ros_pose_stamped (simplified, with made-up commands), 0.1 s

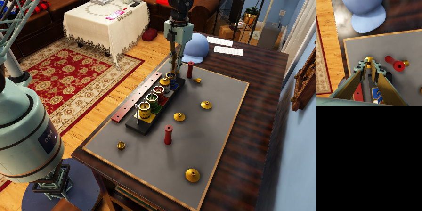R 720 389 52, 0 0 -100, 72 -70 0, 15. Camera 622 -562 707, 0 70 -71, 100 0 0
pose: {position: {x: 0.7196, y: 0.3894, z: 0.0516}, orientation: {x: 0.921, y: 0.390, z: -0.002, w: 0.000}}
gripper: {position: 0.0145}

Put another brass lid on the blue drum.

pose: {position: {x: 0.7186, y: 0.3884, z: 0.0846}, orientation: {x: 0.921, y: 0.390, z: -0.002, w: 0.000}}
gripper: {position: 0.0093}
